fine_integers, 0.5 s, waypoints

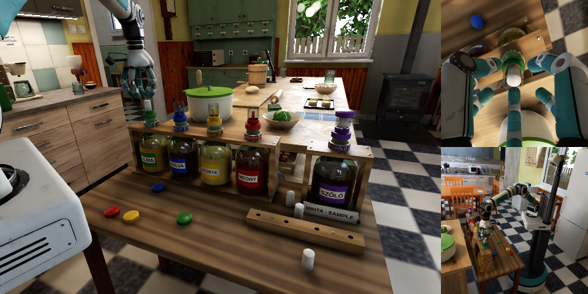R 559 450 336, 0 0 -100, 85 53 0, 45, tips 0 -40 146, 39 -12 146, 24 32 146, -6 8 147, -39 -13 147. Base. Camera 117 -390 491, 65 65 -40, 69 -72 -3
55901,44972,33558,-15177,-27502,-21,4489,0,-4047,14650,3874,-1226,14621,2411,3246,14636,-636,826,14678,-3851,-1263,14654,0,0,0

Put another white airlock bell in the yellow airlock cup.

53541,35312,36202,-14623,-27817,53,4786,0,-3296,14649,3216,-1079,14624,2071,2777,14637,-1870,2521,14591,-3176,-987,14656,-3,-5,1
